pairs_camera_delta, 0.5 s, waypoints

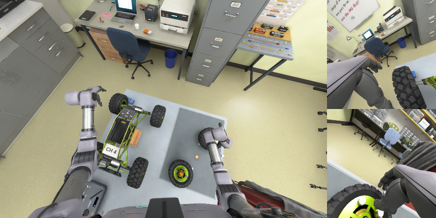R 455 249 857, 0 36 93, 92 36 -14, 32, tips 14 23 124, 23 70 125, 5 71 125, -12 41 61, -27 39 55. L -440 -83 783, 0 36 93, 4 93 -36, 96, tips 15 12 123, 26 -105 124, 5 -106 125, -16 -106 122, -40 -102 103. Base. Camera 1773, 0 -36 -93

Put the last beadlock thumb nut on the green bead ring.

R: position x=+40 y=+105 z=+7 rotation rx=+0.1 ry=-13.6 rz=-35.4 grip=+1 thumb thumb_x=+0 thumb_y=+0 thumb_z=+0 index index_x=+0 index_y=+1 index_z=+1 middle middle_x=+0 middle_y=+1 middle_z=+0 ring ring_x=+0 ring_y=-1 ring_z=+5 little little_x=+0 little_y=-1 little_z=+4 | L: position x=+0 y=+0 z=+0 | base forward=+0 left=+0 turn_left=+0.0
